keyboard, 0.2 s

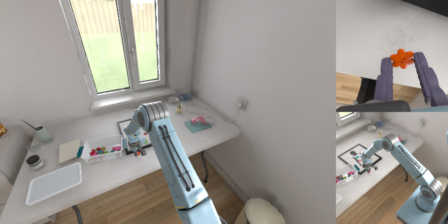R -199 712 601, 0 100 0, 56 1 83, 27. Base. Camera 1504, 0 55 84, 100 0 0

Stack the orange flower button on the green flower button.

> d7 r4 w38 x10
